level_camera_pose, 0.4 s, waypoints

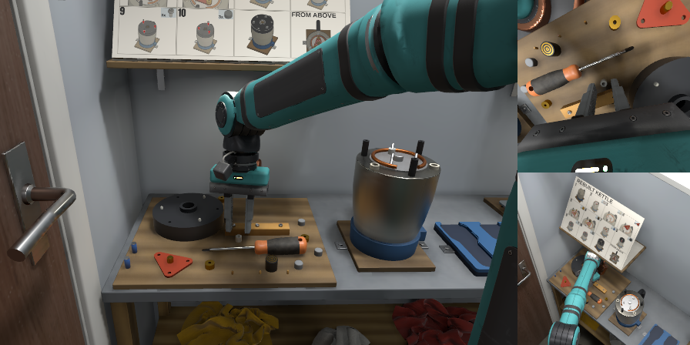R -30 404 644, -2 98 -17, -99 0 11, 27. Base. Camera 451, 1 41 91, 100 -3 0
R493601411498598483401500511027 B500500500

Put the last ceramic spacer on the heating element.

R493605411
